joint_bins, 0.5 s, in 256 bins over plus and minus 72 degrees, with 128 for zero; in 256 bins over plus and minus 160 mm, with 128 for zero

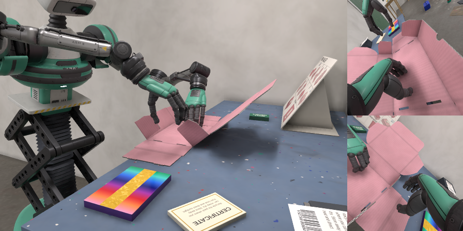R joints 115 31 -109 87 80 -39 38, 644 -21 882, 4 12 -99, 88 47 10, 50, tips 15 14 124, 21 79 126, 4 79 125, -12 80 122, -27 82 109. L joints 53 40 -29 88 76 -80 -44, 577 202 798, 1 0 -100, -39 92 0, 47, tips 15 -17 125, 21 -78 125, 4 -80 125, -12 -80 122, -28 -82 109. Torso joints 167. Base. Camera 1110 -617 1089, -58 77 -25, 80 60 1

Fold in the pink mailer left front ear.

128 128 128 128 128 128 128 134 128 128 128 128 128 128 128 128 128 128 128 128 128 128 128 128 138 136 149 126 123 159 130 128 134 128 128 127 128 128 128 128 128 128 128 128 128 128 129 128 128 128
